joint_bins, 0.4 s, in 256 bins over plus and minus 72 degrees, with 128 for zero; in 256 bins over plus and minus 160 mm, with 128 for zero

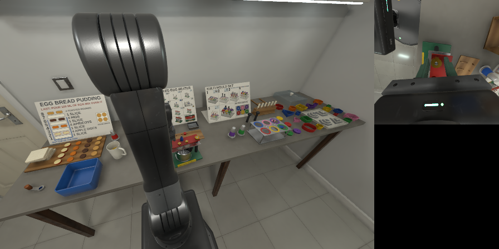R joints -4 16 114 0 50 -104, 379 -42 148, -1 0 -100, 95 32 -1, 37. Torso joints 474. Base. Camera -87 -23 685, 74 -20 -65, -27 -96 0

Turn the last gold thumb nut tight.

129 128 128 128 128 46 85 128 128 128 128
